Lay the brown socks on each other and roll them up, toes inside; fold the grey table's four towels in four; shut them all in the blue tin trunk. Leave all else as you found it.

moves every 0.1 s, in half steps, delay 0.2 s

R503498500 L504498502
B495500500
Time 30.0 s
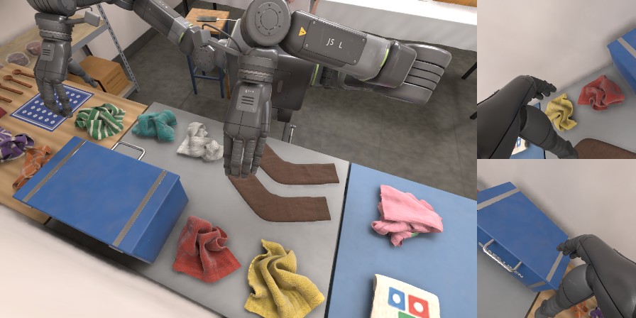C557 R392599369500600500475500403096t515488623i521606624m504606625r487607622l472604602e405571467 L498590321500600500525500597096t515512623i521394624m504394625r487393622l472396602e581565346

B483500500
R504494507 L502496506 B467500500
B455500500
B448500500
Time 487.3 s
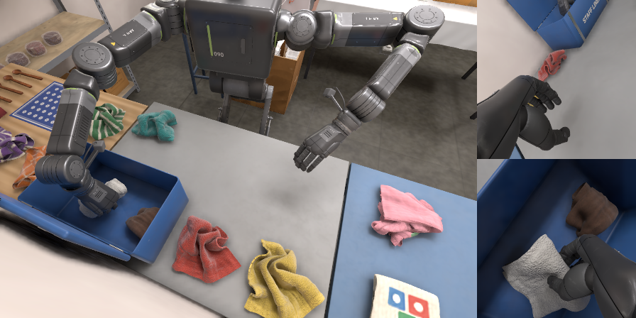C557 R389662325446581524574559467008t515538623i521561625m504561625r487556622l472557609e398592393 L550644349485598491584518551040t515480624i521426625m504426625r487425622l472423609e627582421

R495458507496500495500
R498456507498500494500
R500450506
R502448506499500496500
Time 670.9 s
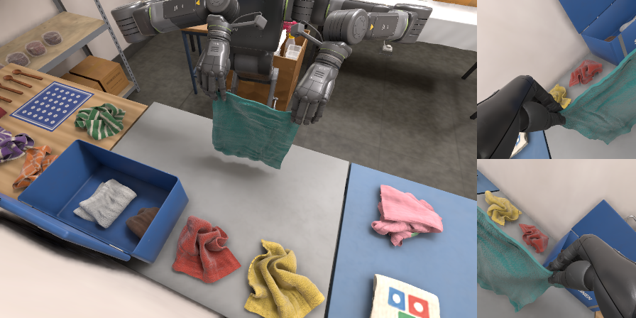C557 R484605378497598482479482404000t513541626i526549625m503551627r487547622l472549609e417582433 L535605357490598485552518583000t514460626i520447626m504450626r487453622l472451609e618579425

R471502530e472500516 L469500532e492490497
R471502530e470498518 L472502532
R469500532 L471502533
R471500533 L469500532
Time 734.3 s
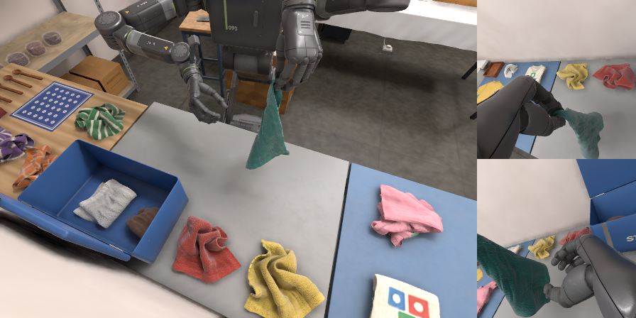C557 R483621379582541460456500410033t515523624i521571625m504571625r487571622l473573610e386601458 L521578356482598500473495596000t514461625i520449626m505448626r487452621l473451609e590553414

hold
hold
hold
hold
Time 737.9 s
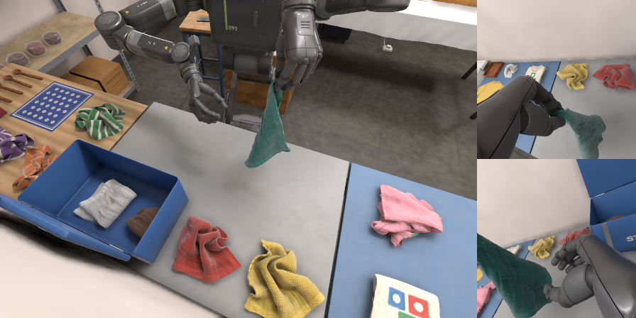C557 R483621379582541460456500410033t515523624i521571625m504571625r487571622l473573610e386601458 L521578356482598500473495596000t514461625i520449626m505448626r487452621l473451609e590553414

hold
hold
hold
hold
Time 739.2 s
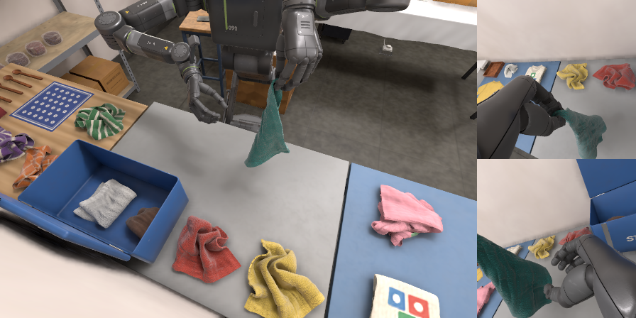C557 R483621379582541460456500410033t515523624i521571625m504571625r487571622l473573610e386601458 L521578356482598500473495596000t514461625i520449626m505448626r487452621l473451609e591553414

R494500502500496500500 L498498507492526499500
R493500501 L499498508490530501500
R493498501500496500500 L499498508490534501500
R491498502 L499498508490536498500
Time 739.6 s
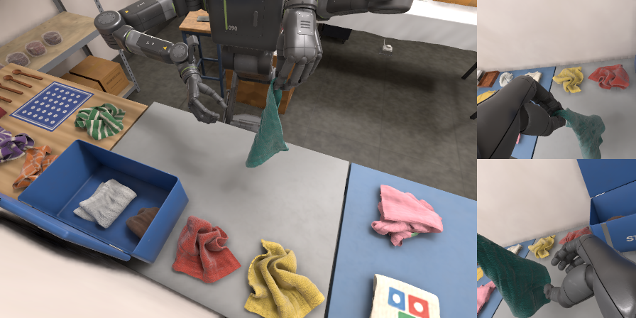C557 R482621379583541461457500410033t515523624i521571625m504571625r487571622l473573610e385600460 L520578357482598498487500599000t514461625i520449626m505449626r487452621l473451609e595556415

R491500502500496500500 L499498508490534498500
R491500502499496498500 L497498508489534499500
R491500502499496498500 L498498507490534501500
R491500502500496500500 L498498510490536501500
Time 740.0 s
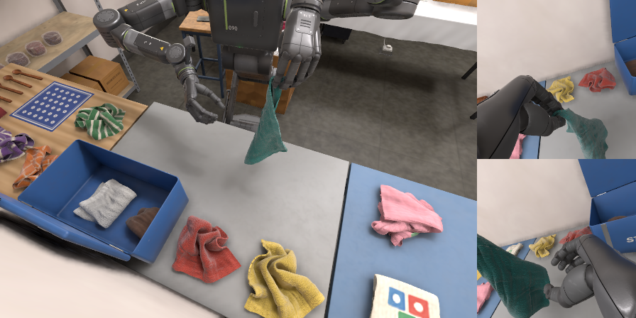C557 R481621379584541463459500409033t515523624i521571625m504571625r487571622l473573610e384600461 L520578358483598496509506599000t514461625i520449626m505449626r487452621l473451609e599558416

R491500502498496501500 L499498508489536499500
R491498502498496501500 L499498508489534499500e521514509
R491500502500496500500 L498498510489534499500
R491498502500496500500 L498498510489534499500
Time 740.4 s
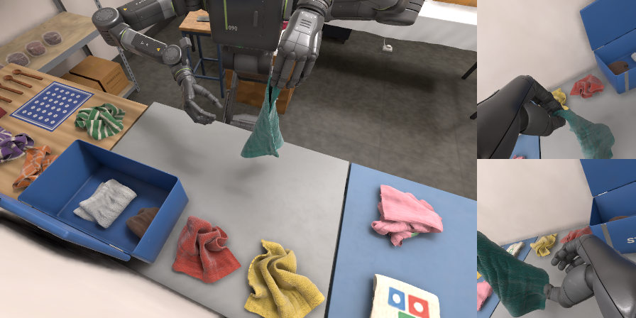C557 R479622379585540465462500407033t515523624i521571625m504571625r487571622l473573610e383600463 L520578359482598493533513594000t514461625i520449626m505449626r487452621l473451609e604563417

R491500502500496500500 L498498510490536501500
R491500502500496500500 L497500508492536499500
R490500501500496500500 L497500508493536501500
R489498499500494500500 L495500512493536501500
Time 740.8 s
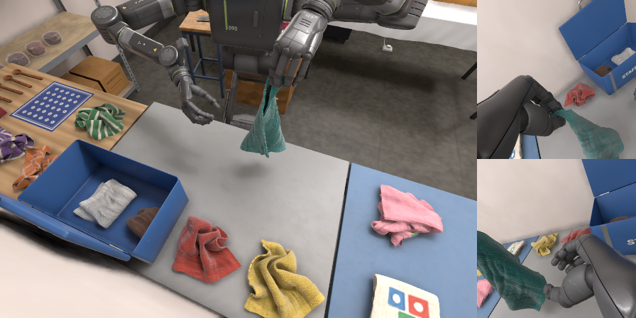C557 R477622379585540468465500406033t515523624i521571625m504571625r487571622l473573610e382599464 L519578361481598490554519582000t514461625i520449626m505449626r487452621l473451609e607566418

R489498499500494500500 L493498514494536502500
R489500499500494500500 L493498514494536502500
R490500498500494500500 L493500514495536504500
R489500496500492500500 L493500514495536504500e498514494
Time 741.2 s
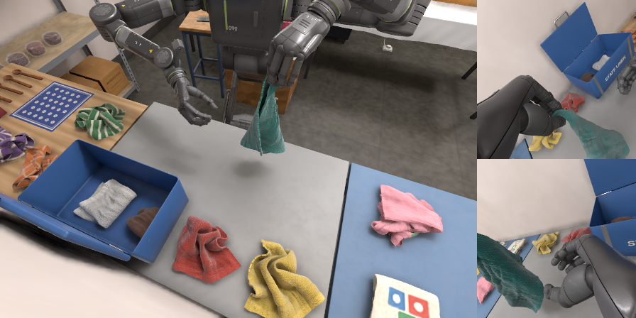C557 R475622379587540471468500405033t515523624i521571625m504571625r487571622l473573610e381597465 L518578362478597490573523564000t514461625i520449626m505449626r487452621l473451609e608570418

R490500498500492500500 L492500512494536502500e493510492
R490498498500494500500 L492500512494536502500e492512491
R489500499500494500500 L492500515494536502500
R489498499498494501500 L492498515494536502500
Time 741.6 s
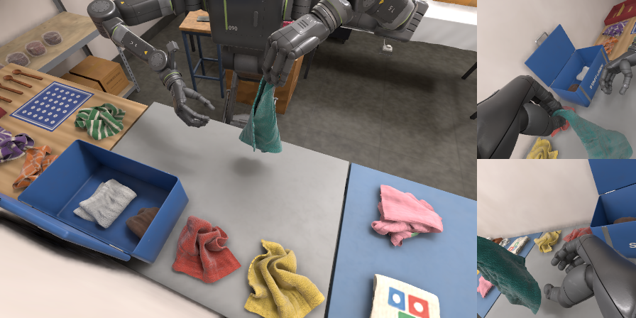C557 R473623378588540476474500404033t515523624i521571625m504571625r487571622l473573610e380593466 L516579365473596493587527540000t514461625i520449626m505449626r487452621l473451609e607574416

R489502499500494500500 L490502513494536502500
R490500498500494500500 L492500512495536504500
R490500498500492500500 L492500512497536503500
R492500497500492500500 L492498512498536501500
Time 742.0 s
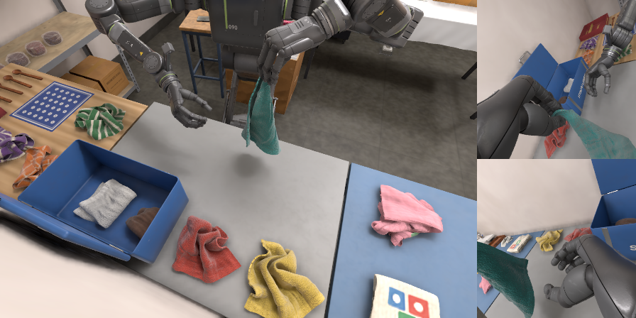C557 R471623377589540480478500403033t515523624i521571625m504571625r487571622l473573610e380590467 L514579367470595497594530516000t514461625i520448626m505449626r487452621l473451609e604577413

R493500498500494500500 L492498509498536501500
R493500498500494500500 L492500509498536501500
R496500498500494500500 L489498509498536501500e463494482
R495498497498494501500 L489498509500536500500e456494480
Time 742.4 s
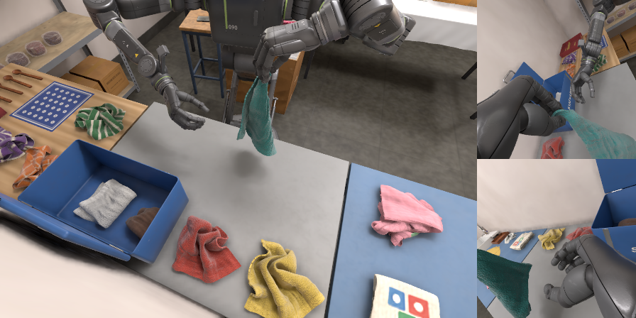C557 R469624377590540484482500402033t515523624i521571625m504571625r487571622l473573610e381586466 L513579369469595503594532491000t514461625i520448626m505449626r487452621l473451609e598579409

R495500497500494500500 L491498508501536502500e453496479
R495496497500494500500 L492498509501536502500
R496500498500494500500 L492500509501538502500
R497500497500494500500 L491498508500536500500
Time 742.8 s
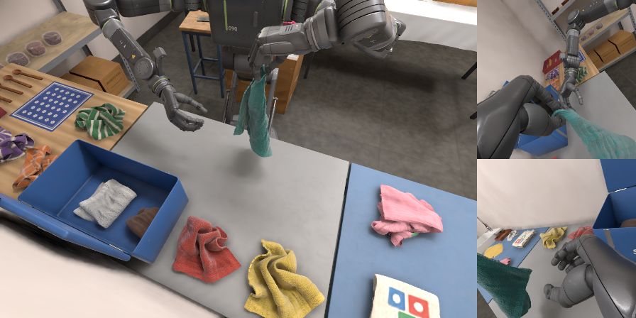C557 R468624376591540487486500401033t515523624i521571625m504571625r487571622l473573610e381583465 L511580371469595510590532471000t514461625i520448626m505449626r487452621l473451609e591578406

R496500495500494500500 L491498508500536500500
R495500497500494500500 L491498508500536500500
R496498498500494500500 L489500509501536502500
R496498498500494500500 L491498511501534502500
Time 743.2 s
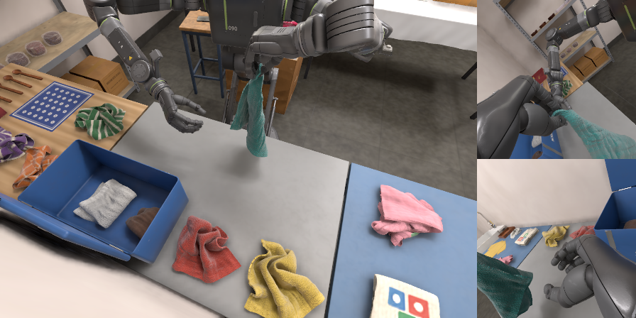C557 R467624375591540491490500400033t515523624i521571625m504571625r487571622l473573610e383580463 L509580372472594518579533449000t514461625i520448626m505449626r487452621l473451609e581577402

R497500497498494501500 L492498509500532500500i499515494
R499500498498496501500 L494498508500526500500e456472501
R500500500500496500500e503500495 L497498505500516500500e477460507
Re502498499
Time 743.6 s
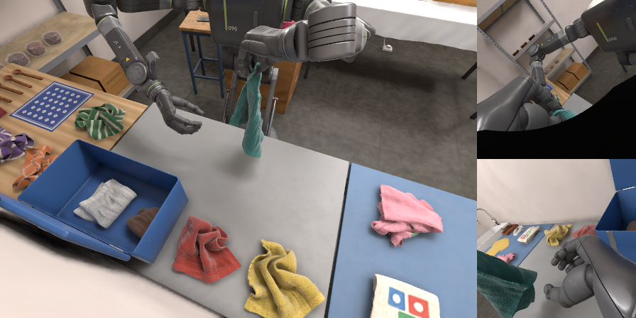C557 R466625374591541495495499400033t515523624i521571625m504571625r487571622l473573610e385577461 L507580374477594526562534430000t514461625i520448626m505449626r487452621l473451609e566574400

R501496502
hold
hold
hold
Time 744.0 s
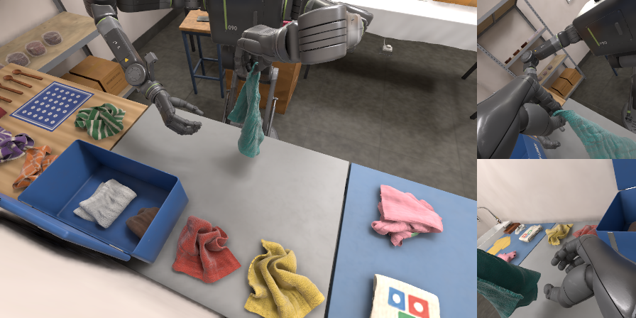C557 R466624374591540497497500400033t515523624i521571625m504571625r487571622l473573610e385577461 L507580374478594527559534427000t514461625i519448626m505449626r487452621l473451609e566570401

hold
hold
hold
hold
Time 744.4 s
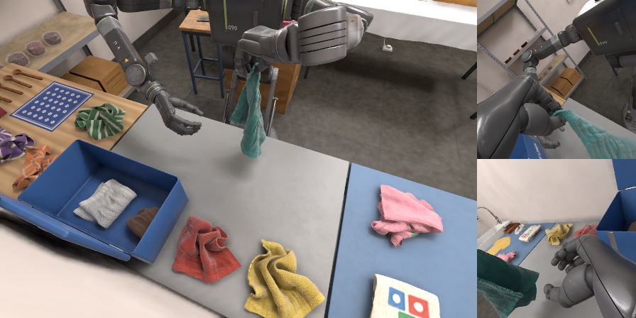C557 R466625374591540497496500400033t515523624i521571625m504571625r487571622l473573610e385577461 L507580374478594527559534427000t514461625i519448626m505449626r487452621l473451609e566570401

hold
hold
hold
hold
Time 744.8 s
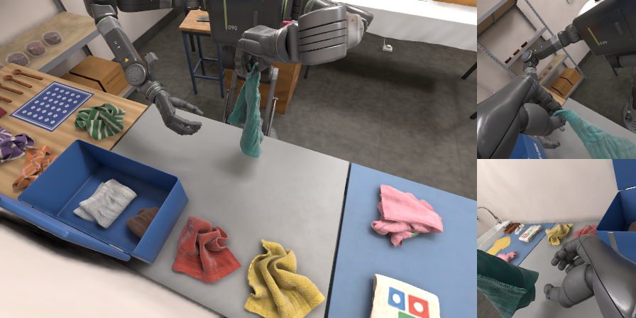C557 R466625374591540497496500400033t515523624i521571625m504571625r487571622l473573610e385577461 L507580374478594527559534427000t514461625i519448626m505449626r487452621l473451609e566570401

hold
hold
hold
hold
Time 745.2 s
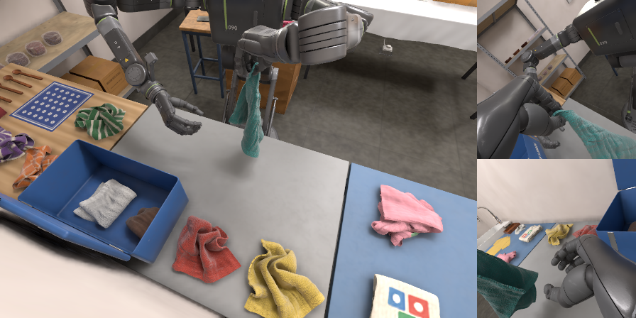C557 R466625374591540497496500400033t515523624i521571625m504571625r487571622l473573610e385577461 L507580374478594527559534427000t514461625i519448626m505449626r487452621l473451609e566570401

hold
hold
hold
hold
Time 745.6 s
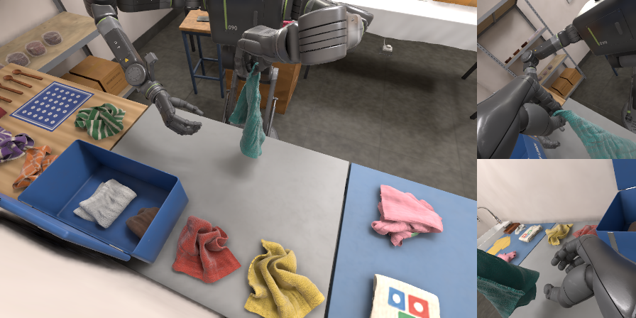C557 R466625374591540497496500400033t515523624i521571625m504571625r487571622l473573610e385577461 L507580374478594527559534427000t514461625i519448626m505449626r487452621l473451609e566570401

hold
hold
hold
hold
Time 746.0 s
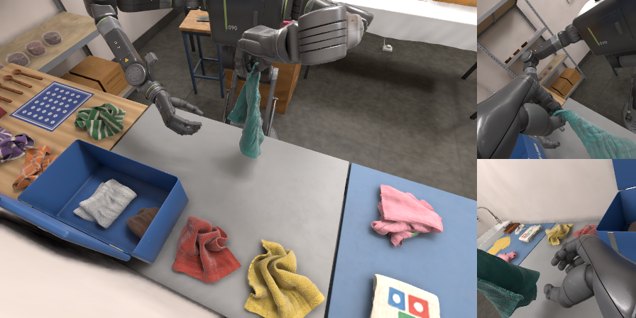C557 R466625374591540497496500400033t515523624i521571625m504571625r487571622l473573610e385577461 L507580374478594527559534427000t514461625i519448626m505449626r487452621l473451609e566570401

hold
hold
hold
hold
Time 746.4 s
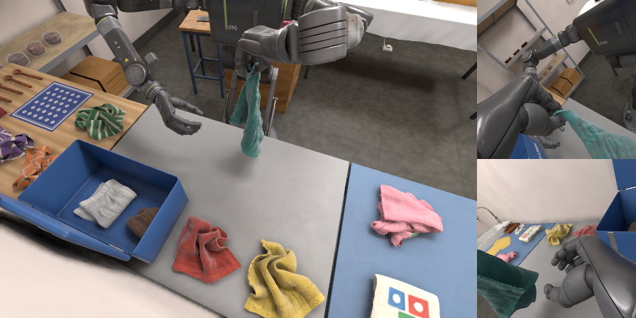C557 R466625374591540497496500400033t515523624i521571625m504571625r487571622l473573610e385577461 L507580374478594527559534427000t514461625i519448626m505449626r487452621l473451609e566570401

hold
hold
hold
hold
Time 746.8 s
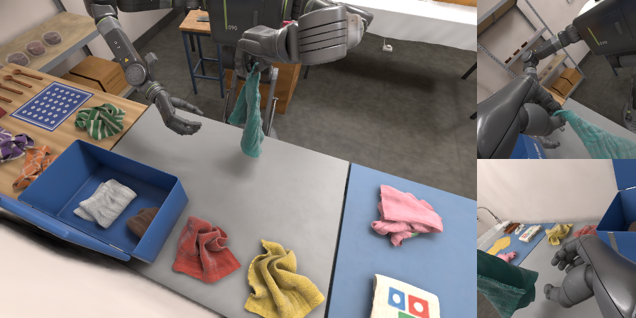C557 R466625374591540497496500400033t515523624i521571625m504571625r487571622l473573610e385577461 L507580374478594527559534427000t514461625i519448626m505449626r487452621l473451609e566570401

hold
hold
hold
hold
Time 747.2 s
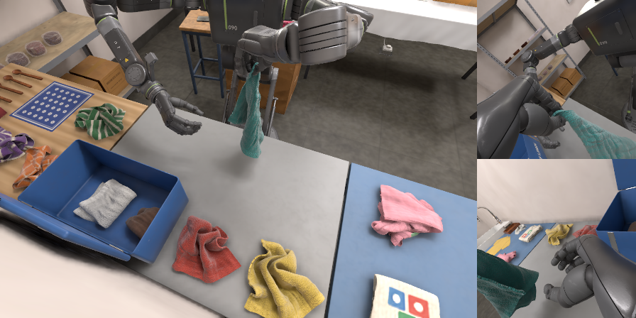C557 R466625374591540497496500400033t515523624i521571625m504571625r487571622l473573610e385577461 L507580374478594527559534427000t514461625i519448626m505449626r487452621l473451609e566570401

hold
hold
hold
R511496506500500503500
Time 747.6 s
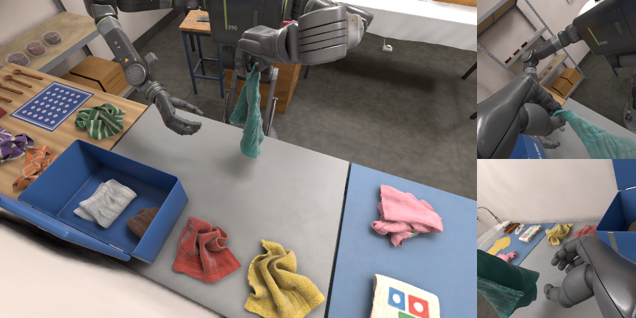C557 R466625374591540497496500400033t515523624i521571625m504571625r487571622l473573610e385577461 L507580374478594527559534427000t514461625i519448626m505449626r487452621l473451609e566570401

R522496510500498503500
R538494517500494506500
R551494522501492510500
R558492524499492511500
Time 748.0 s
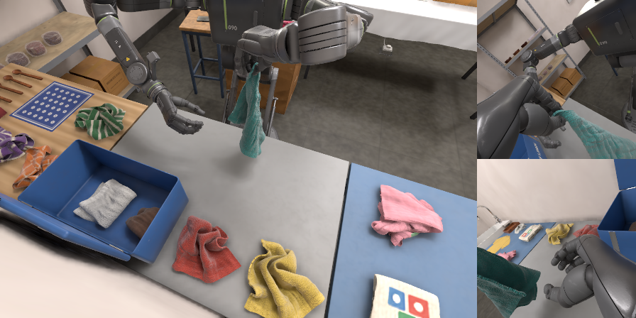C557 R468624375591541497497500400033t515523624i521571625m504571625r487571622l473573610e385577461 L507580374478594527559534427000t514461625i519448626m505449626r487452621l473451609e566570401

R558494524499492511500
R552500521499492508500
R547504515500494506500
R539510509
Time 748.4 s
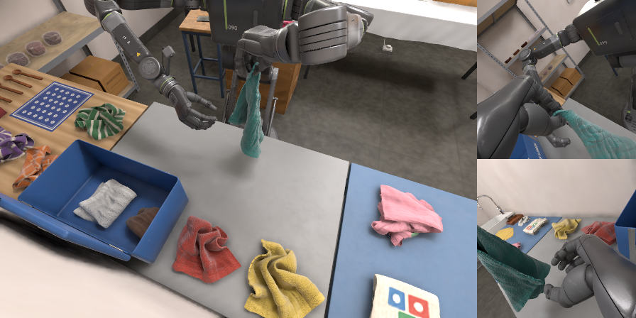C557 R478624379588548502502500400033t515523624i521571625m504571625r487571622l473573610e388573458 L507580374478594527559534427000t514461625i519448626m505449626r487452621l473451609e566570401

R536514506
R532516504
R532516504
R531516502
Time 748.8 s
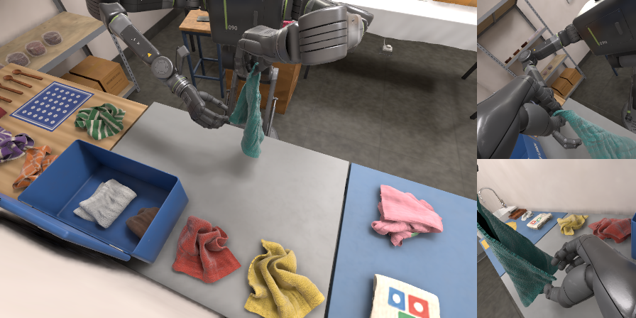C557 R487626381587550504505500400033t515523624i521571625m504571625r487571622l473573610e391575454 L507580374478594527559534427000t514461625i519448626m505449626r487452621l473451609e566570401

R530514504
R521510503
R515506503
R510502502
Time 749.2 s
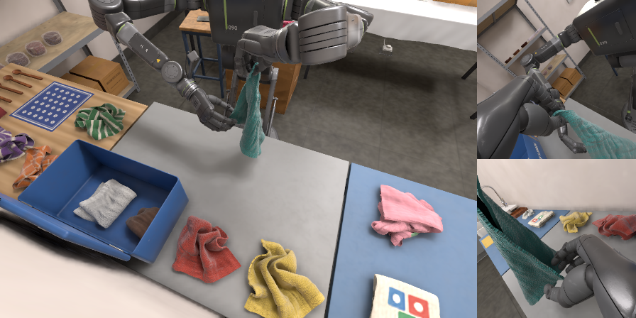C557 R494630381587550504505500400033t515523624i521571625m504571625r487571622l473573610e393582450 L507580374478594527559534427000t514461625i519448626m505449626r487452621l473451609e566570401

hold
hold
hold
Rt500503500i500497500m500497500r500496500l500498500
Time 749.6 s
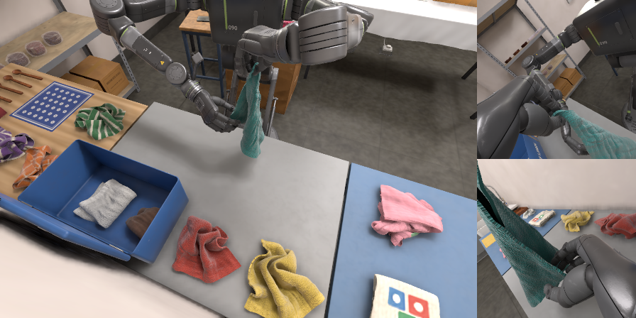C557 R495631381587550504505499400033t515523624i521571625m504571625r487571622l473573610e394583449 L507580374478594527559534427000t514461625i519448626m505449626r487452621l473451609e566570401

Rt500504500i500495500m500495500r500494500l500496500
Rt500504500i500495500r500494500
Rt500504500i500495500m500495500r500494500l500496500
Rt500503500i500495500m500495500r500494500l500495500
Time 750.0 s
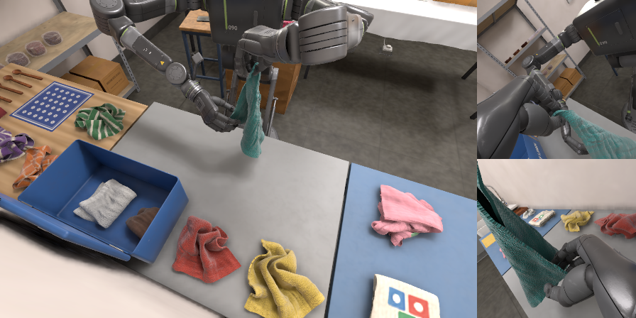C557 R495631382587550504505499400028t515525624i521568625m504568625r487567622l473571610e394583449 L507580374478594527559534427000t514461625i519448626m505449626r487452621l473451609e566570401

Rt500503500i500495500m500495500r500494499l500495500
Rt500503500i500495500m500495500r500494499l500494500
Rt500504500i500495500m500495500r500494500l500494500
Rt500504500i500494500m500495500l500494500
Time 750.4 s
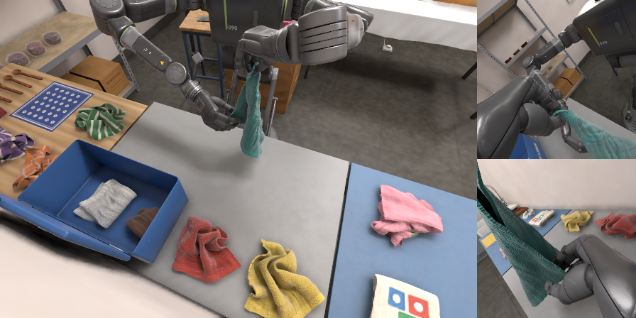C557 R495631381587550504505500400018t515529624i521562626m504562625r487559622l473565610e394583449 L507580374478594527559534427000t514461625i519448626m505449626r487452621l473451609e566570401

R500498503t500504500i500494500m500495500r501495500l500494500
Rt500504500i500494500m500495500r501494500l500494500
Rt500504500i500494499m500495500r500494500l500494499
Rt500504500i500493498m500495500l500494499
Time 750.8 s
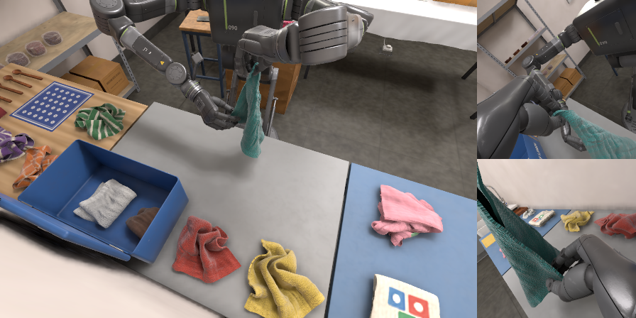C557 R495631382587550504505499400005t515534624i521554626m504555625r488552622l472557610e394583449 L507580374478594527559534427000t514461625i519448626m505449626r487452621l473451609e566570401

Rt500506500m500494500l500495500
Rt500503499i500497499m500498499
Rt500513496i499493497m501496497
Rt501521492i499488495m501493496
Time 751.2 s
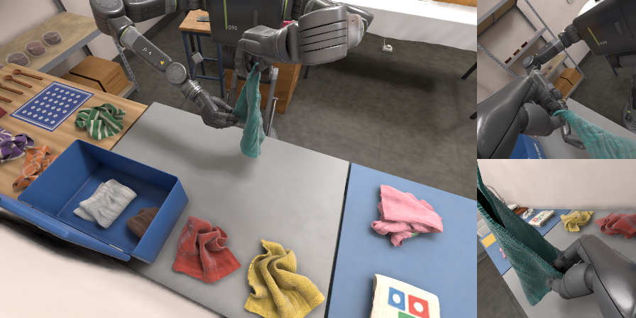C557 R495631382587550504505500400002t516535626i521552626m503551627r487547622l472550609e394583449 L507580374478594527559534427000t514461625i519448626m505449626r487452621l473451609e566570401

Rt502526490i498485494m501492496
hold
hold
hold
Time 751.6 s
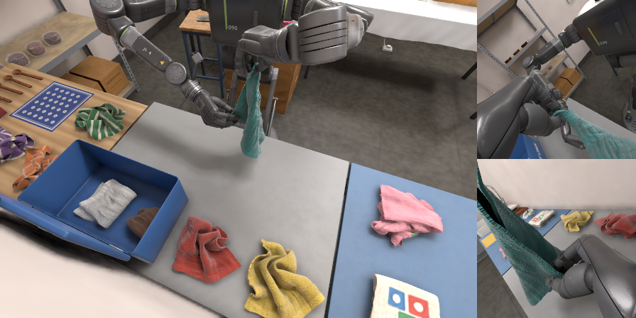C557 R495631382587550504505500400001t515535625i520552626m504551626r487547622l472549609e394583449 L507580374478594527559534427000t514461625i519448626m505449626r487452621l473451609e566570401

hold
hold
hold
hold
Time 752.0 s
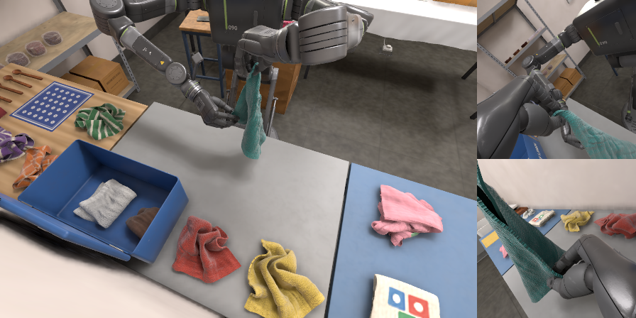C557 R495631382587550504505499400001t514535625i517551626m504550626r487547622l472549609e394583449 L507580374478594527559534427000t514461625i519448626m505449626r487452621l473451609e566570401

hold
hold
hold
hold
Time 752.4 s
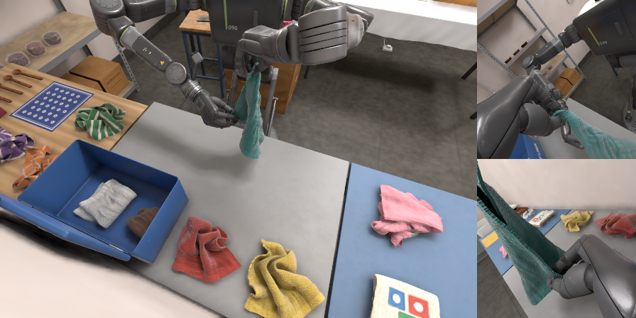C557 R495631382587550504505499400001t514535625i517551626m504550626r487547622l472549609e394583449 L507580374478594527559534427000t514461625i519448626m505449626r487452621l473451609e566570401

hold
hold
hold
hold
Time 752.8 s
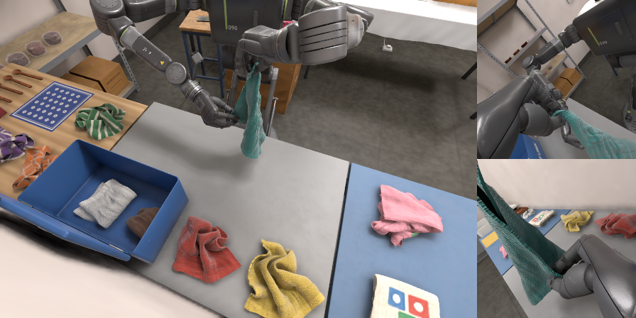C557 R495631382587550504505499400001t514535625i517551626m504550626r487547622l472549609e394583449 L507580374478594527559534427000t514461625i519448626m505449626r487452621l473451609e566570401

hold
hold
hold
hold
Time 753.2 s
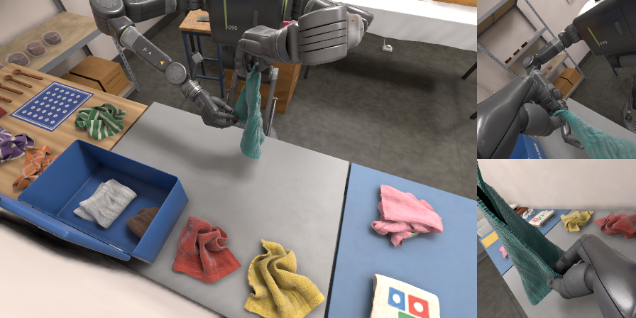C557 R495631382587550504505499400001t514535625i517551626m504550626r487547622l472549609e394583449 L507580374478594527559534427000t514461625i519448626m505449626r487452621l473451609e566570401

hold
R497494503500500503500 L503498503499496498500
R494490505500502506500 L504496505499492498500
R492484509499502508500 L508496503499484498500
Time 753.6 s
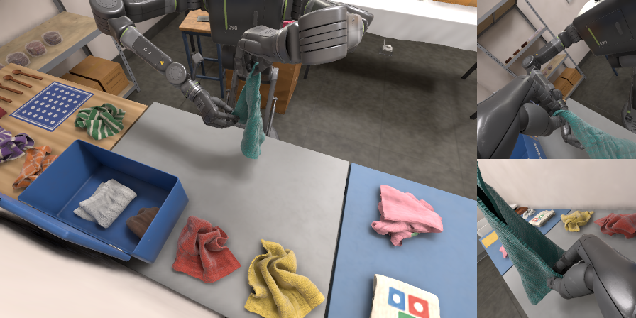C557 R495631382587550504505499400001t514535625i517551626m504550626r487547622l472549609e394583449 L507580374478594527559534427000t514461625i519448626m505449626r487452621l473451609e566570401

R489480512499504514500 L511494504502476499500
R485476513499504517500 L514496504500472497500
R483474514499504517500 L514496504500470497500
R482474513499504517500e508460509 L514496504500468497500e558498516
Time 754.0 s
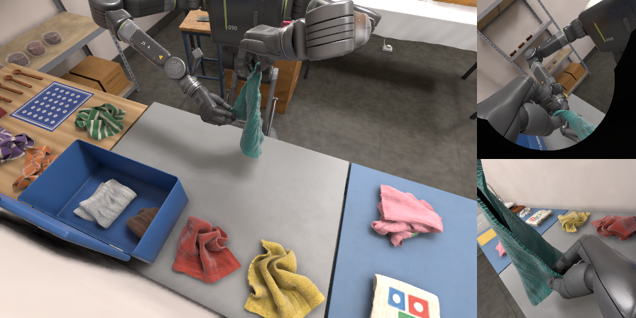C557 R493629383584555502503499400001t514535625i517551626m504550626r487547622l472549609e394577451 L508580374477594524567533434000t514461625i519448626m505449626r487452621l473451609e573571402

R483474514499506517500e516430515 L512496505500468497500
R483476514499506517500e524418516 L512496505500468497500
R483474514499504517500e528418518 L512498505500468497500
R485476513500504518500e526432518 L514498504500468497500
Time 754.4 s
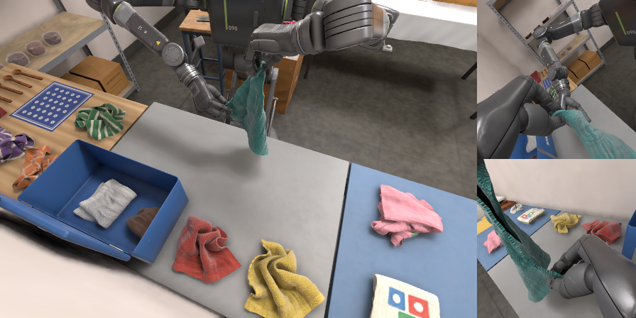C557 R489624385576565498499498400001t514535625i517551626m504551626r487547622l472549609e396560455 L511579374474595519582532452000t514461625i519448626m505449626r487452621l473451609e587571406

R485476513499504520500e527436519 L510500505500470497500
R485478513497504518500e531436521 L510502505500470497500
R485478513499504517500e535436522 L510502505500468497500
R485478513499504517500 L510504505500468497500
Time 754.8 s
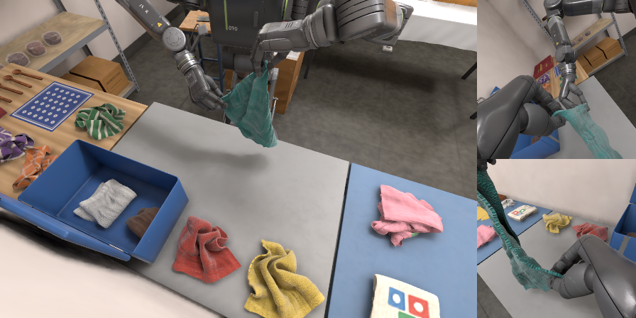C557 R486620387568573496497497400001t514535625i517551626m504551626r487547622l472549609e400550458 L513579374473595514590530469000t514461625i519448626m505449626r487452621l473451609e595571409

R485478513499504517500 L508504506500468497500
R485480513499506517500 L508508506499468496500
R485480513499506517500 L508506506497468497500
R485482513500504518500e541454523 L508508506500470497500
